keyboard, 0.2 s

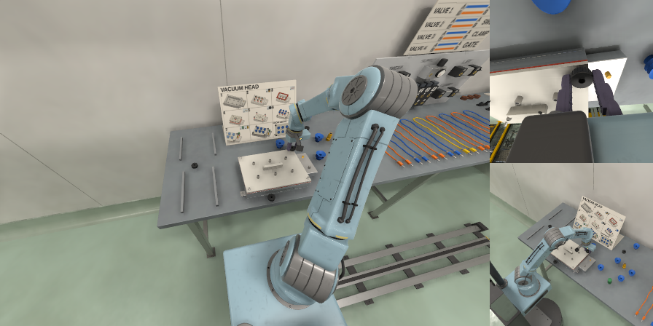R 218 545 578, 0 100 0, 96 0 28, 29. Base. Camera 624, 0 75 66, 100 0 0

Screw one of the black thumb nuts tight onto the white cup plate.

> a1 w6 e23 x8
